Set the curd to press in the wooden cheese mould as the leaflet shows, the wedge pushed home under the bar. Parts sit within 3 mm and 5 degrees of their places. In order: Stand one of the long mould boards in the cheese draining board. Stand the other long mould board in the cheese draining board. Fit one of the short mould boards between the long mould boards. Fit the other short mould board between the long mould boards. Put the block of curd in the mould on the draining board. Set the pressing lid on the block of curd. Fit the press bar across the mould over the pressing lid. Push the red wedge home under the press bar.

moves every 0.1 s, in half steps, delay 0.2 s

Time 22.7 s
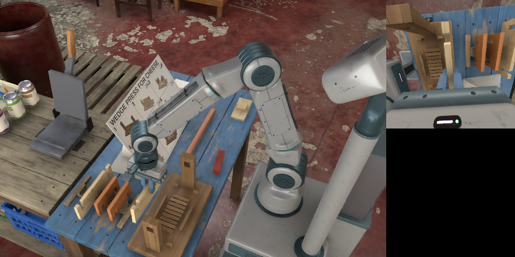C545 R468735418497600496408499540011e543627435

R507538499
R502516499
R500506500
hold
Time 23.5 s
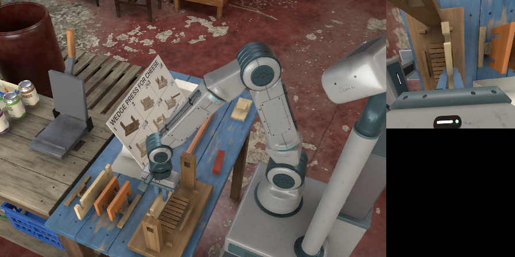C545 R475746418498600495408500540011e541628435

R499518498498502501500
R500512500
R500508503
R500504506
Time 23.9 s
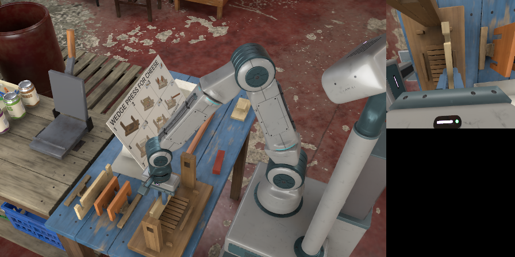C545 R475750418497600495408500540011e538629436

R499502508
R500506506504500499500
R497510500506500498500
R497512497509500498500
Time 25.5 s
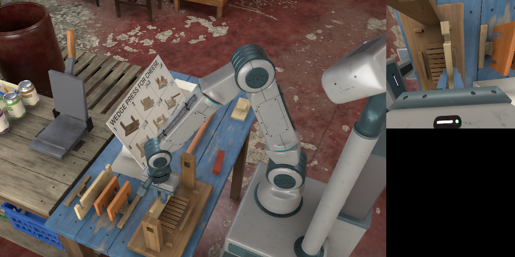C545 R474748418498600497408499540011e539628435

hold
R500498500
hold
hold
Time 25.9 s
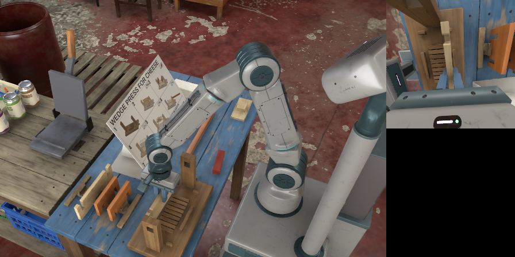C545 R475746418497600495408499540011e541628435

R501508504506500498500
R502516506512500495500
R501520504
R501518502
R501514502
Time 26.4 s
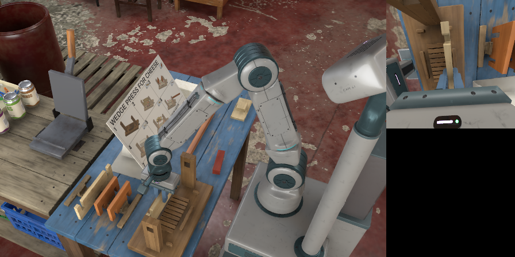C545 R475748418499600500408499540011e538629434

R501510502
R498504504
R499502508
R498506507504500499500
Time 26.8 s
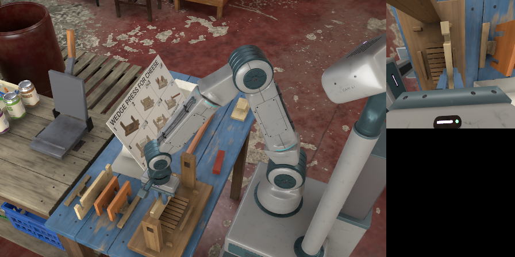C545 R475751419499600500408499540011e536630435

R498510501506500498500
R497512497507500496500
R500510497506500498500
R500506497
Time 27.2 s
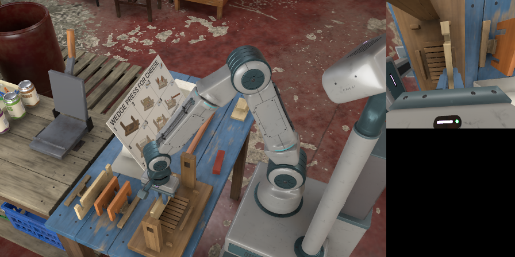C545 R475753419501600503408499540011e534631434

hold
R500502500
hold
hold
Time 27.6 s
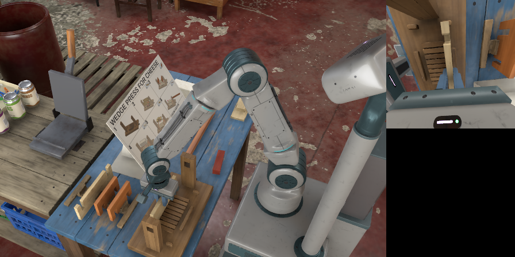C545 R475754419501600505408499540011e533631433

R500502500500500500514
hold
hold
hold
R500492500
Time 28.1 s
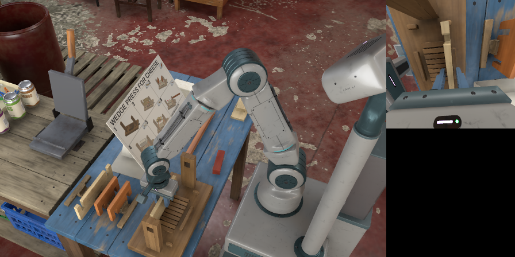C545 R475754419502600505408499540025e533631433

R500476500
R500458500
R500448500
R480452507502500499500
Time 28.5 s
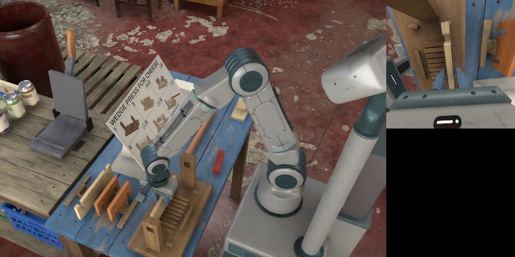C545 R475751419501600505408499540025e534630433

R445466513506500498500
R413482521507500496510
R397494524509500495500
R394498527510500497500
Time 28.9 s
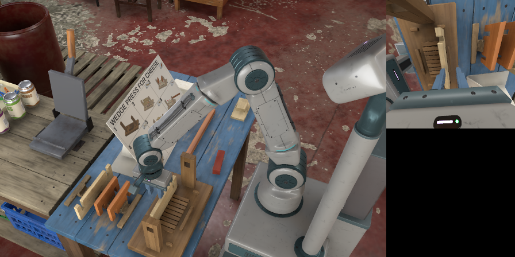C545 R468742420502600508408499540025e537629433

R392500524510500497500
R393500525510500497500
R391500527510500497500
R391500527509500498500
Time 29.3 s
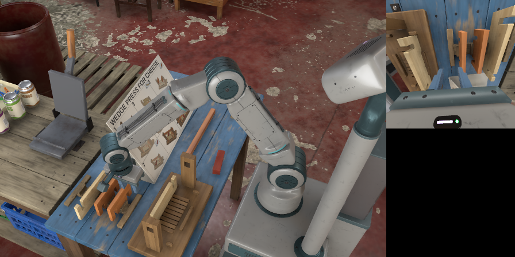C545 R444742426506599515408500540035e516641435

R393500525509500498500
R404502523509500498500
R417508520509500498500
R442514515
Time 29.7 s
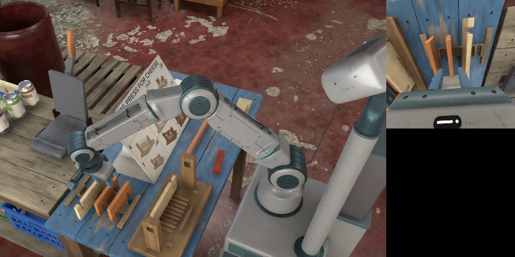C545 R425742431508598521408500540035e504652434

R470520507503500500500
R491516502
R497508500
hold
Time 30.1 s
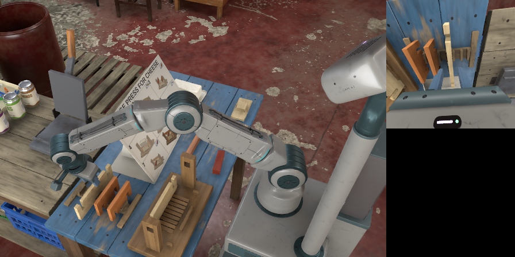C545 R416745433510597524408499540035e495664433

hold
hold
R503516500
R501534502
R501546502
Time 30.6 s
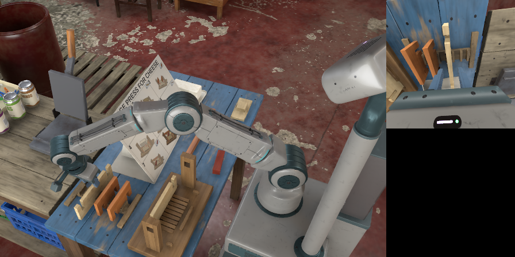C545 R415746433509597524408499540035e494665433

R500544500
R502536499
R500524500
R500512500
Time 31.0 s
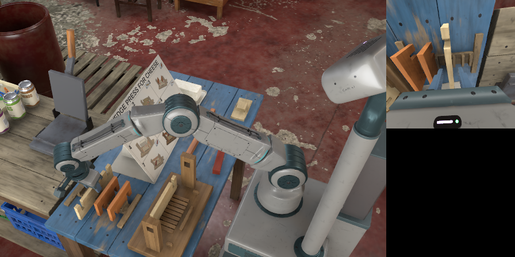C545 R416754433509597524408499540035e493667433

hold
hold
R500500500500500500464
R500500500
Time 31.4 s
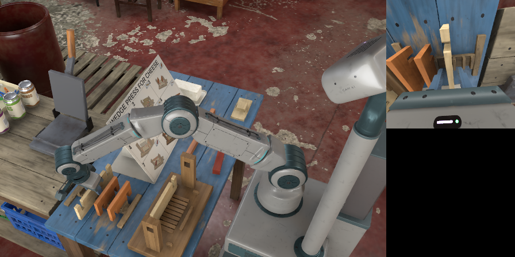C545 R416757433509597524408499540035e492668433

hold
hold
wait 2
R500482500
R500462500
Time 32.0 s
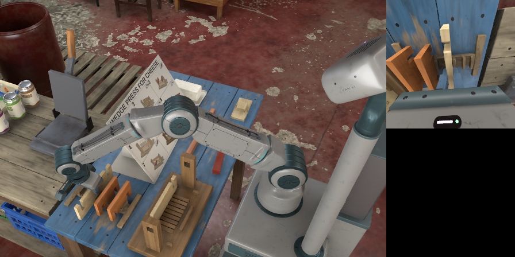C545 R416757433509597524408499540011e492668433

R500434500
R503418500
R515404490
R533402480
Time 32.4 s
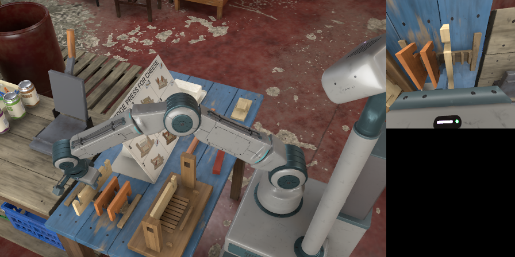C545 R415748433509597524408499540011e493666433

R554410462
R571426453
R582438446497500500500
R587444445
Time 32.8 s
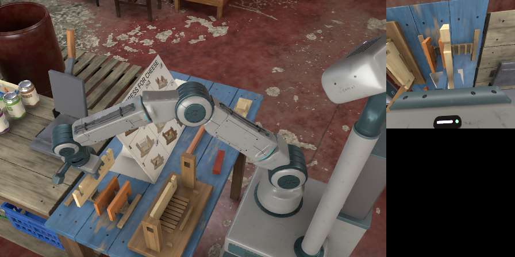C545 R423730428509597524408499540011e501655431

R591448446497500500500
R593450452
R597448460
R599448468497500500500
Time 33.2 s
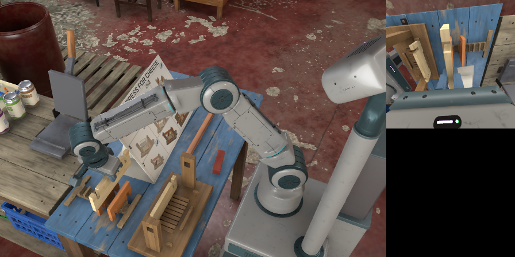C545 R440719417508597522408499540011e516641428

R601448474
R604448483
R604450490499500498500
R605454497
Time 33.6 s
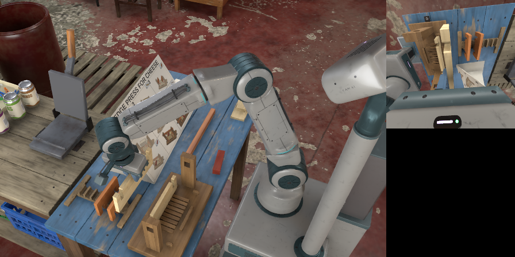C545 R460708411508598521408499540011e535630427

R608472500497500500500
R606498502
R586544503
R557582502
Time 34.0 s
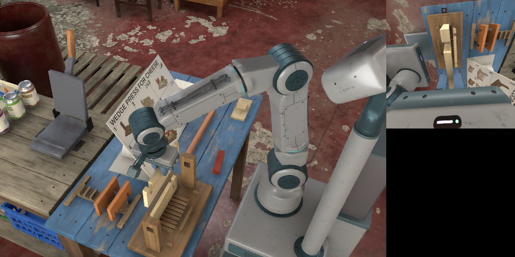C545 R481701410507598519408499540011e556623426

R527606501
R510612502
R501612502
R500610500
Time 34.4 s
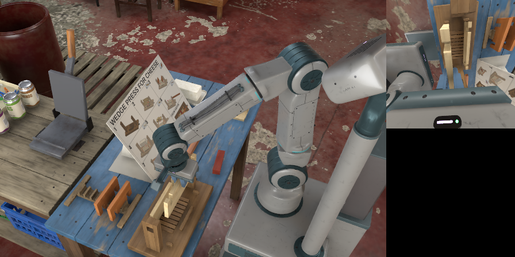C545 R492717410508598519408500540011e564622425

R500598500
R500582500
R500558500
R500536500
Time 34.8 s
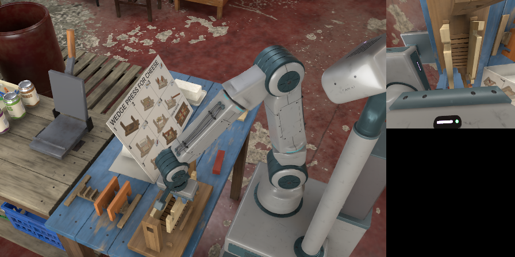C545 R492739410508598519408500540011e552624426

R500516500
hold
hold
hold
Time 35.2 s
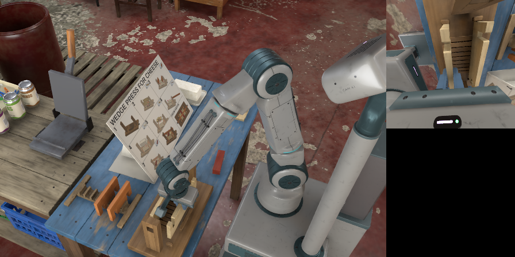C545 R492746410508598519408500540011e545626426

R500506500
R500514500
R500520500
R500518500
R500514500
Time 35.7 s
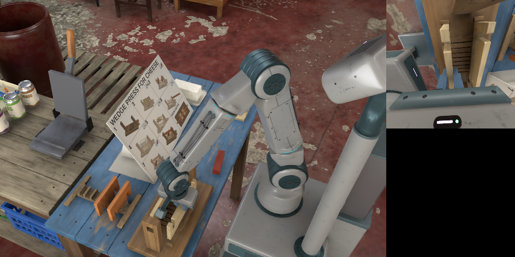C545 R492747410508598519408500540011e544626425

R501508502498500501500
R505504503
R507502505500500500500
R504506502503500497500
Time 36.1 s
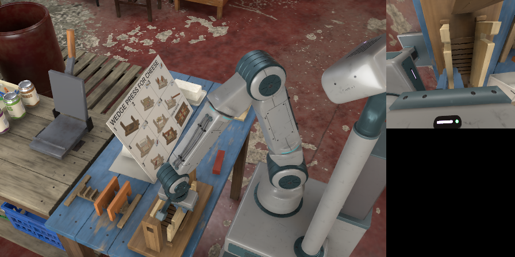C545 R492750411507598519408499540011e541627425

R500510500506500498500
R500512497507500496500
R499510498
R499506498503500497500
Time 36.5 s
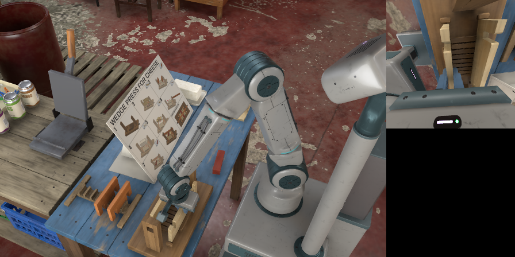C545 R492752411508597521408499540011e540628425

hold
R500500500
hold
hold
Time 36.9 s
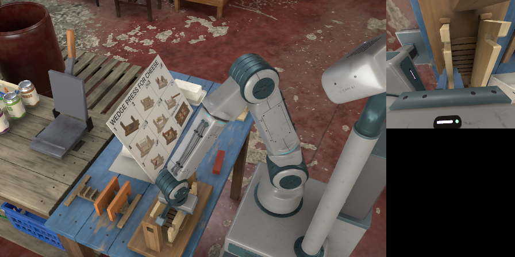C545 R492753410510597523408500540011e538629424

R500500500500500500514
hold
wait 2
R500492500
R500476500
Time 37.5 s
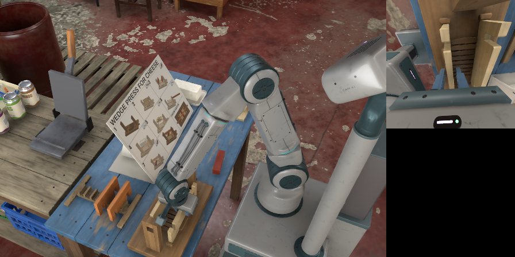C545 R492753410510597523408500540025e537629424

R500458500
R500444500
R487442509502500499500
R461446525506500498500
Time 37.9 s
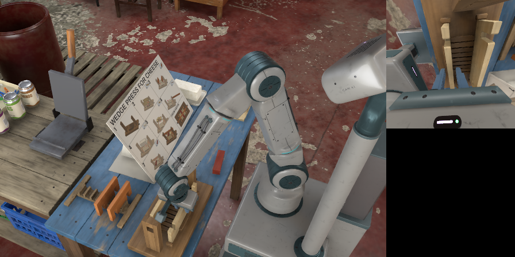C545 R492747410510597523408500540025e541627425

R434462546510500497500
R414480557513500494500
R406494559515500493510
R400500556516500494500
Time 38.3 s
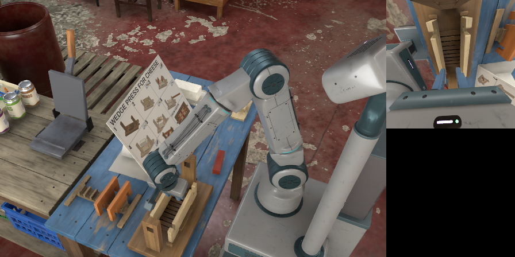C545 R483738416511596527408499540025e543627426

R397500548516500494500
R392500537516500494500
R388500522516500494500
R389500508516500494500
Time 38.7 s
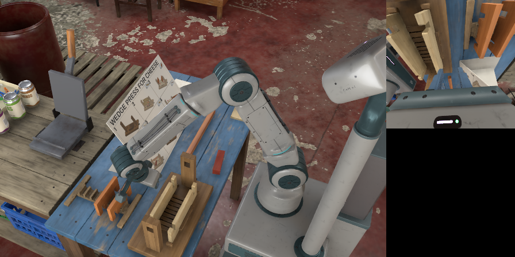C545 R463737427516591537408500540035e527634428

R388498498515500496500
R387500491515500496500
R400512488515498496500
R423530489513498497500
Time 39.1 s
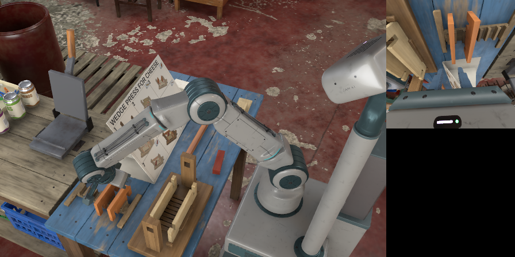C545 R438737429521585548409500540035e504652424

R452538493
R477534498503500500500
R494522500
hold
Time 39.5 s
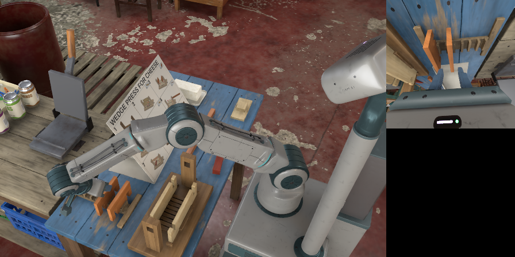C545 R427743427522582553408499540035e494665420

R500502500
hold
hold
R500514500
R500528500
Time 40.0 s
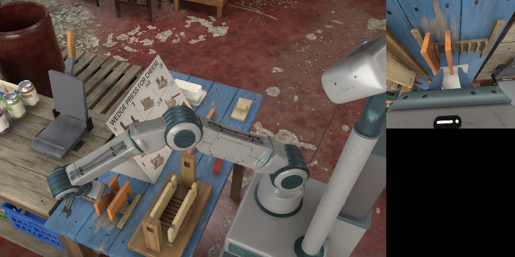C545 R427745427522582553408499540035e494666419

R501538502
R501536502
R500528500
R500518500
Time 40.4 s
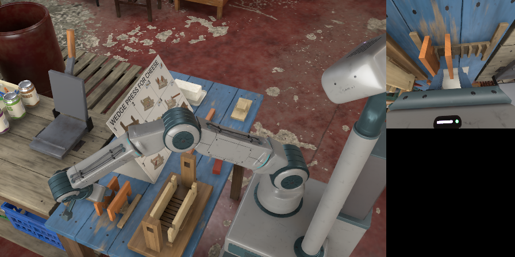C545 R427749427522582553408499540035e493668419

hold
R500502500
hold
R500500500500500500464
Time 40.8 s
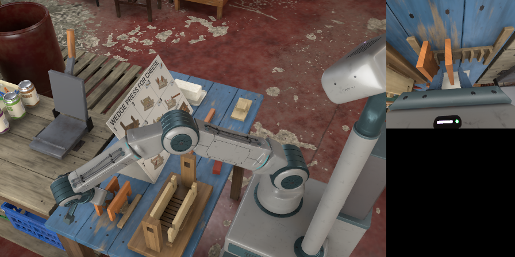C545 R427753427522582553408499540035e492669419

hold
hold
hold
hold
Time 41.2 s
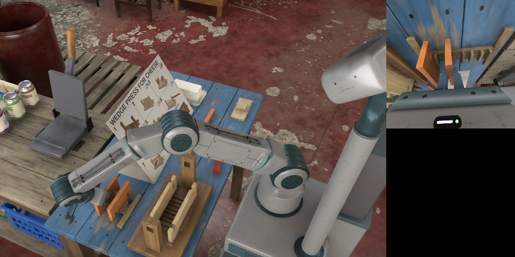C545 R427754427522582553408499540011e492669419

hold
R500482500
R500462500500502500500
R502436499500510500500
R503418500500518500500
R504402499500526500500
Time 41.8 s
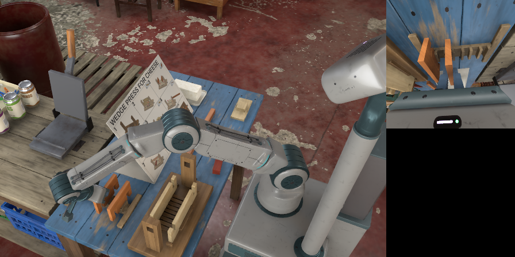C545 R427749427522582553409499541011e492668419

R507392496500532500500
R516402491500538500500
R525422486502540499500
R534448482500540497500
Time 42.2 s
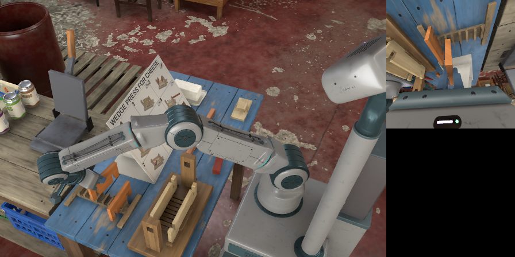C545 R428729426531582547418499557011e494665420

R540466476500538497500
R549484474500538497500
R554496470500540500500e520470514
R555504469500540500500
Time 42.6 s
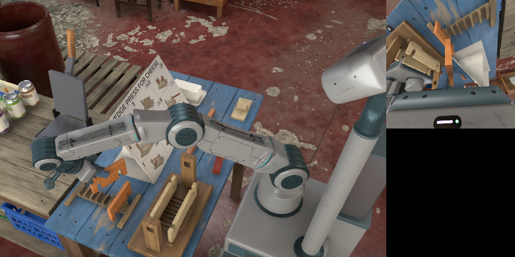C545 R436719422545582536439499579011e496663420

R555508469500540500500
R554508468499540498500
R554508468499540498500
R554508468500540500500
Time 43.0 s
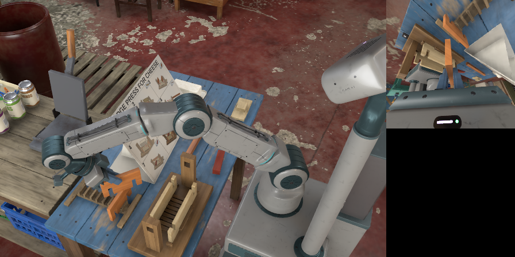C545 R446720416552582524460499592011e500657422

R554510468500540500500
R552508466500540500500
R551508467500540500500
R552508466500538500500
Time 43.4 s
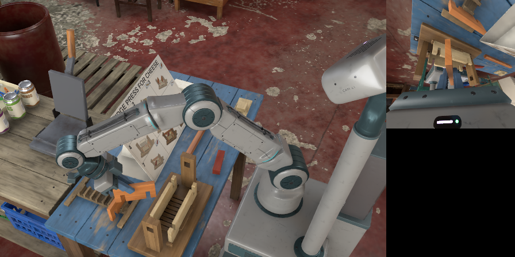C545 R456722410556582508487499599011e506650423

R554508468500538500500
R551508467499538498500
R548510470498538501500
R540514474498534501500
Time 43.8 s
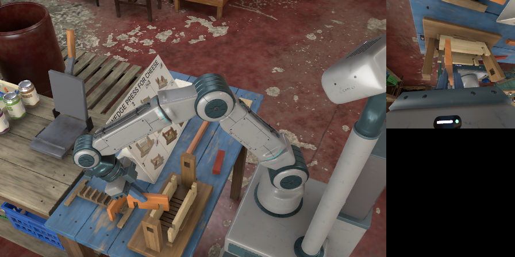C545 R467724403556582493514499599011e513643424

R532518478500530500500
R518520487499522498500
R506520495500512500500
R500512500500506500500
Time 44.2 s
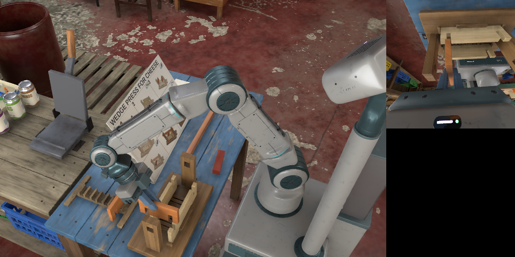C545 R474727398553582480536499593011e520638425

R500504500
hold
hold
hold
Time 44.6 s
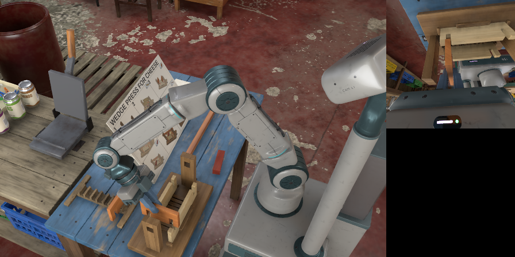C545 R475730398552582478540499592011e520638425

R500512500
R500526503
R500538503
R500542500
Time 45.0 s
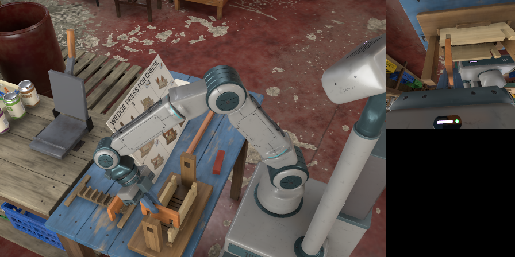C545 R475732398552582478540500592011e519639425

R500540500
R500534500
R500524500
R500518500
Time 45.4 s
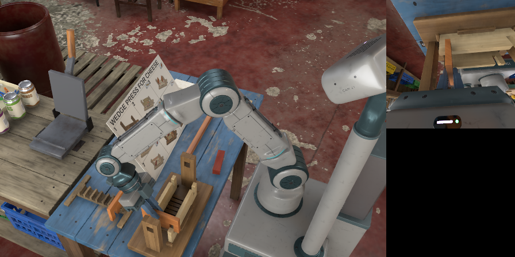C545 R474739398552582478540499592011e517641425

R500518500
R500522500
R500528500501500502500
R500532500
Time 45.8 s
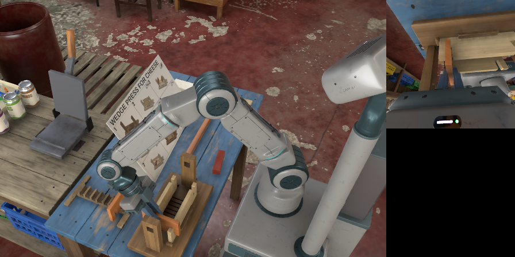C545 R475743398552582478540499592011e515642425

R500530500
R500524500
R500512500
hold
